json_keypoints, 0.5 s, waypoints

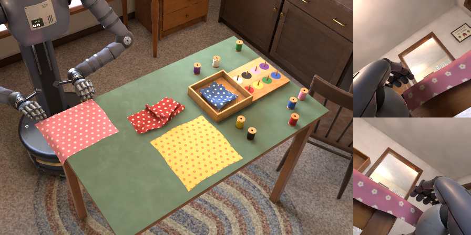R 438 -199 -16, 93 12 -34, 34 4 94, 72, tips 15 3 124, 21 91 126, 4 90 125, -13 91 121, -27 90 109. L 439 7 -17, 93 -14 -35, -34 6 -94, 72, tips 15 -3 124, 21 -90 125, 4 -90 125, -13 -90 122, -27 -89 109. Base. Camera 1647 -448 1310, -51 42 -75, 60 80 4
{"right": {"points": [325.8, -213.4, 24.7, 421.8, -200.5, -59.9, 453.2, -196.7, 26.9], "thumb": [15.0, 3.0, 124.4], "index": [20.8, 90.6, 125.7], "middle": [3.7, 90.1, 125.5], "ring": [-12.7, 90.9, 121.4], "little": [-26.9, 90.0, 108.8]}, "left": {"points": [327.8, 24.2, 24.7, 423.3, 9.7, -60.1, 454.8, 4.6, 26.3], "thumb": [15.0, -3.1, 124.4], "index": [20.9, -90.1, 125.2], "middle": [4.1, -90.2, 125.5], "ring": [-12.8, -90.2, 121.9], "little": [-26.8, -89.0, 109.2]}, "base": [0.0, 0.0, 0.000]}

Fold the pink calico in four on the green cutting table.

{"right": {"points": [350.7, -214.1, 29.9, 448.3, -201.3, -51.2, 477.1, -197.4, 30.4], "thumb": [15.0, 8.0, 124.4], "index": [20.8, 88.1, 125.7], "middle": [3.7, 88.1, 125.5], "ring": [-12.7, 87.9, 121.4], "little": [-27.9, 90.0, 108.8]}, "left": {"points": [352.1, 24.0, 30.2, 448.1, 9.5, -53.3, 478.7, 4.7, 31.0], "thumb": [15.1, -6.1, 124.4], "index": [20.9, -87.6, 125.2], "middle": [4.1, -89.9, 125.1], "ring": [-12.8, -88.2, 121.9], "little": [-27.8, -90.0, 109.2]}, "base": [-0.2, 0.0, 0.000]}
